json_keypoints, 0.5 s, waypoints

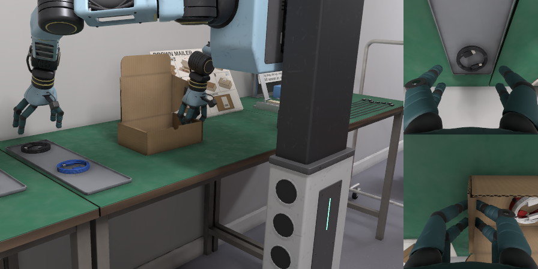R 427 -110 47, 20 0 -98, 1 100 0, 3, tips 19 -8 130, 19 11 130, -19 10 131, -19 -9 130. L 612 341 89, 38 -1 -93, 2 100 0, 98, tips 18 57 131, 19 -57 132, -19 -57 131, -19 57 131. Base. Camera -609 901 426, 67 -69 -27, -71 -70 3
{"right": {"points": [402.5, -110.1, 164.2, 426.8, -122.0, 46.7, 427.0, -98.9, 46.6], "thumb": [18.6, -8.2, 130.4], "index": [18.6, 11.1, 130.3], "middle": [-18.6, 10.5, 130.6], "ring": [-18.6, -8.7, 130.0]}, "left": {"points": [566.6, 342.0, 200.1, 613.4, 399.6, 88.9, 610.5, 281.8, 89.1], "thumb": [18.3, 56.8, 131.2], "index": [18.6, -57.2, 131.5], "middle": [-18.6, -56.7, 131.4], "ring": [-18.6, 56.7, 131.4]}, "base": [0.0, 0.0, 0.000]}

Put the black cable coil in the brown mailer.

{"right": {"points": [402.2, -109.9, 164.5, 426.5, -120.4, 47.1, 426.6, -100.4, 47.0], "thumb": [18.6, 10.0, 121.2], "index": [18.6, -19.5, 111.1], "middle": [-18.6, -22.1, 109.5], "ring": [-18.6, 22.3, 108.0]}, "left": {"points": [596.9, 343.0, 154.6, 642.7, 400.2, 42.7, 640.8, 282.0, 43.9], "thumb": [18.3, 57.0, 131.1], "index": [18.6, -57.6, 131.4], "middle": [-18.6, -57.0, 131.3], "ring": [-18.6, 57.0, 131.3]}, "base": [0.2, 0.1, 0.000]}
